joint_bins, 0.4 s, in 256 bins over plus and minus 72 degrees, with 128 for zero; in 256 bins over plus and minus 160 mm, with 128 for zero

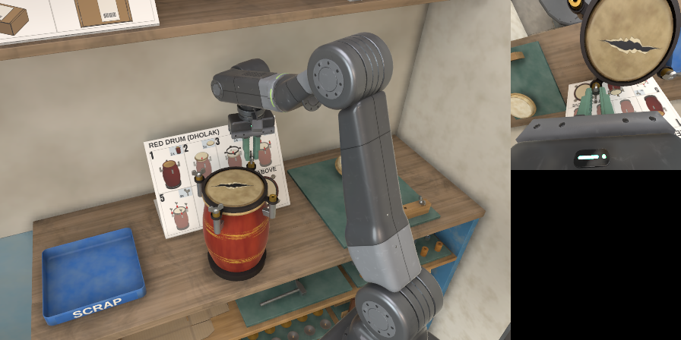R joints 3 33 75 0 73 24, 577 -90 305, 0 0 -100, 45 89 0, 13. Torso joints 474. Base. Camera -112 510 967, 59 -52 -62, -66 -75 0

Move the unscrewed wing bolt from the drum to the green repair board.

128 127 127 128 130 128 0 128 128 128 128
